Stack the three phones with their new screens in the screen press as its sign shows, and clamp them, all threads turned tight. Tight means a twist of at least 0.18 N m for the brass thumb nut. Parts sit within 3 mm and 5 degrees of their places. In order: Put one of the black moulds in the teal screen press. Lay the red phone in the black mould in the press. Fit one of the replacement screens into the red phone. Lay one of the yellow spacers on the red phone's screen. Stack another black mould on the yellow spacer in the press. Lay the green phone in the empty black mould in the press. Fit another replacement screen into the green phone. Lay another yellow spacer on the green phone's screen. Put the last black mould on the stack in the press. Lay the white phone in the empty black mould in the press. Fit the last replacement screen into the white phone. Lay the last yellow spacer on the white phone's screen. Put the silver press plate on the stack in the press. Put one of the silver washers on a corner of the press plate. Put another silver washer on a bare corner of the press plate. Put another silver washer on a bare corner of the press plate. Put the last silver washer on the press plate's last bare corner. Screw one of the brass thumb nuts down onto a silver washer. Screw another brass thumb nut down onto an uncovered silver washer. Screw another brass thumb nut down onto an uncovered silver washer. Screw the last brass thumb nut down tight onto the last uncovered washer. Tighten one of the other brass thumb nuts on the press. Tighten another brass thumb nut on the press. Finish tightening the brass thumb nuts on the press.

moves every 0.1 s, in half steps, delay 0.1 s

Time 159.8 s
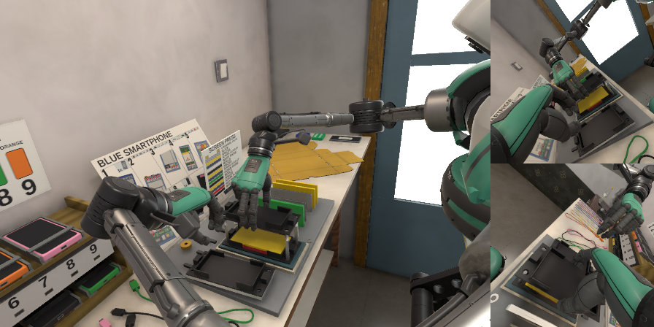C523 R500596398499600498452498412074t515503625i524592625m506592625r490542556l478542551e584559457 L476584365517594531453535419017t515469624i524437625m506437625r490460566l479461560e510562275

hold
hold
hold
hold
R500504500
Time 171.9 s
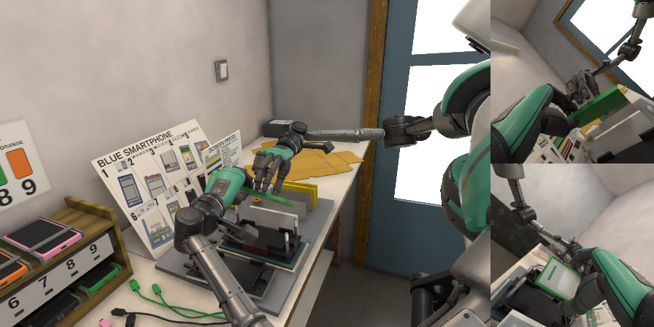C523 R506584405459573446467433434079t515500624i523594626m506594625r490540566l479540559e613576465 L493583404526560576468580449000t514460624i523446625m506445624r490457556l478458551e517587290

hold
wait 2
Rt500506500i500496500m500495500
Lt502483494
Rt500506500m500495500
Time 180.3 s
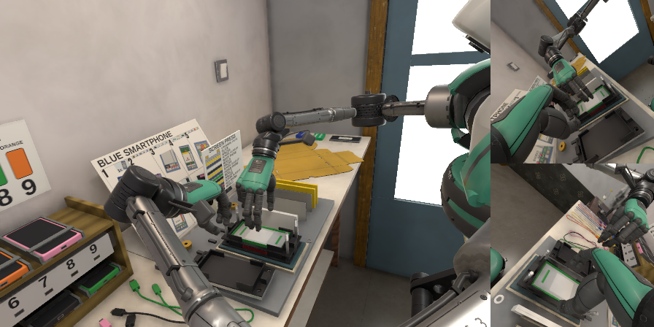C523 R502593399498600496452496412074t515503624i524592625m506591625r490540566l478539559e587554460 L481585375514595529452532418009t515465624i524441625m506440625r490459566l479461559e509566280

R553478601477502512500 L552504600495498510500t501490497i499505499m500505498r500500498l500500499
R556488607475500513500 L552506600496498509500t502485494i498508497m500507497r500500497l501500497
R557492606475500513500e600514530 L551504598498500508500t503480491i498510495m499510495
R555492605475500513500 L550506596496500509500t499509503i501496501m500497502r500500502l500500502
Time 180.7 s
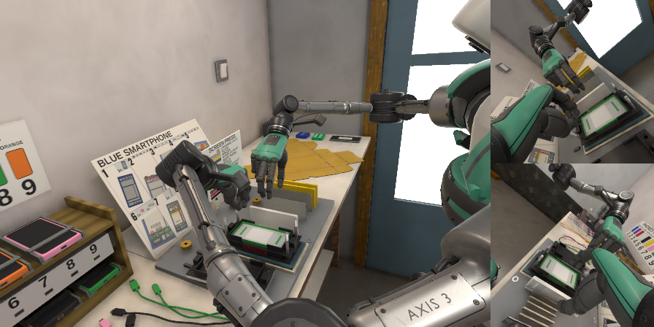C523 R512586417489598481453479414074t515503624i524592625m506591625r490540566l478539559e605557469 L491586395508596525450526417000t516455621i523446624m506446623r490460564l479461558e506567292

R555492605477500512500 L551506595496500509500m500495503r500500502l500500502e493490572
R555494605477500512500 L551506595497498511500r500500502
R555492605475500513500 L549508596497498511500r500500501l500500501
R553494601475500513500 L548514595496498509500
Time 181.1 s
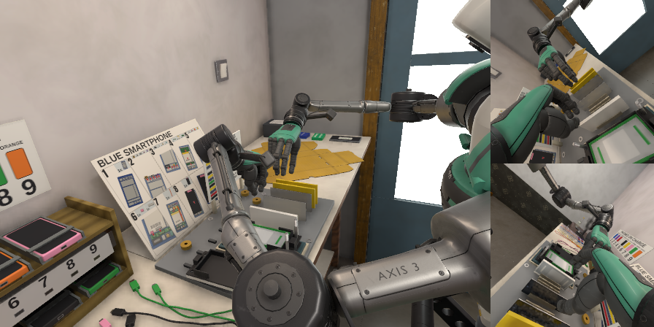C523 R523584438480592465456460420074t515503624i524592625m506591625r490540566l478539559e623559472 L501588414501597522449520416005t515462624i524443625m506443625r490460565l479461559e505566307

R548494590478500511500 L544532588497500507500r500500501
R539494575485500509500e522498501 L538552573497500507500
R526496550490500506500e513494502 L523562545
R514498527494500501500 L509556518
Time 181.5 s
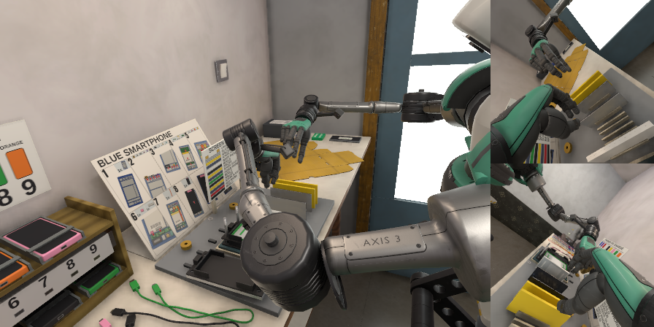C523 R533582456471583452460444427074t515503624i524592625m506591625r490540566l478539559e631559472 L510594432496598519448515416007t515464624i524442625m506442625r490460566l478461559e508566323

R505500509497500499500 L501534502
hold
L499500498501500502500
hold
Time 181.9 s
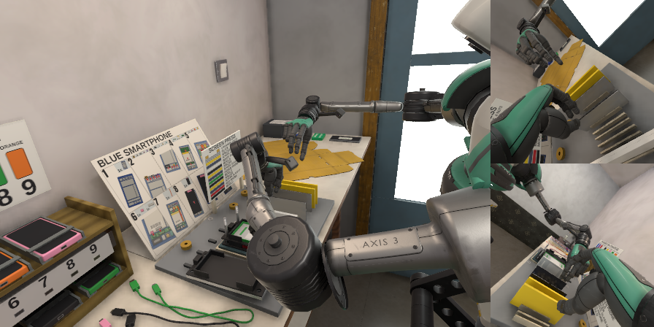C523 R534582460470581450461442429074t515503624i524592625m506591625r490540566l478539559e631559472 L511602435495598520448514416007t515464624i524442625m506442625r490460566l478461559e509569325

hold
hold
L502510499
L502518499
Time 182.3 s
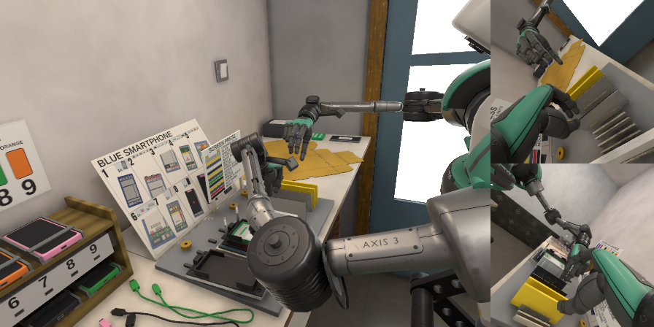C523 R534582460470581450461442429074t515503624i524592625m506591625r490540566l478539559e631559472 L511602435495598520448514416007t515464624i524442625m506442625r490460566l478461559e509569325

L502520499500498500500
L500516500
L500514500
L500512500
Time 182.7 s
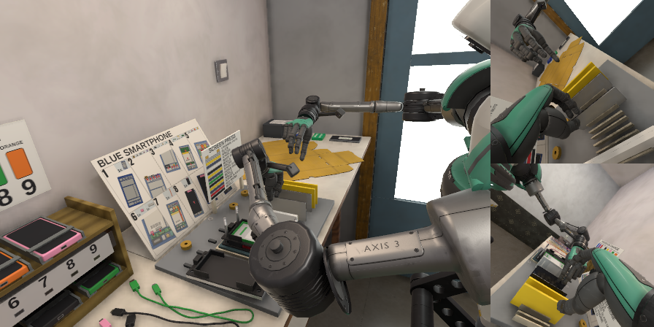C523 R534582460470581450461442429074t515503624i524592625m506591625r490540566l478539559e631559472 L511606435494598520449514415007t515464624i524442625m506442625r490460566l478461559e510571324

L500508500
hold
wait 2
Lt500496500i500504500m500504500
hold
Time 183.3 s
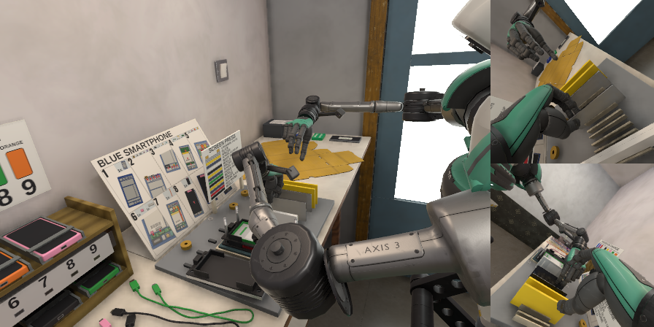C523 R534582460470581450461442429074t515503624i524592625m506591625r490540566l478539559e631559472 L511607435494598520449514415007t515464624i524442625m506442625r490460566l478461559e510572324

Lt500496500i500504500m500505500
Lt500499500i500504500m500505500
Lt501496499i499501500m500501499
Lt501489496i499503498m500503497r500500498l501500498
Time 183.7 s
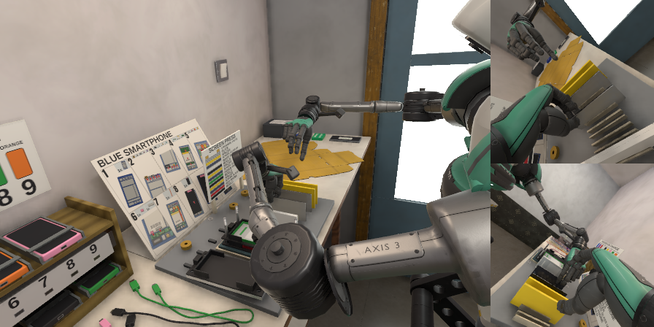C523 R534582460470581450461442429074t515503624i524592625m506591625r490540566l478539559e631559472 L511607435494598520449514415000t515461625i524446625m506446626r490460566l478461559e510572324

Lt502483493i498505497m500505496r500500497
Lt502483493i499507497m500507496l501499497
L502488499t502485494r500500497e495488499
L502466499r500500497l501500498
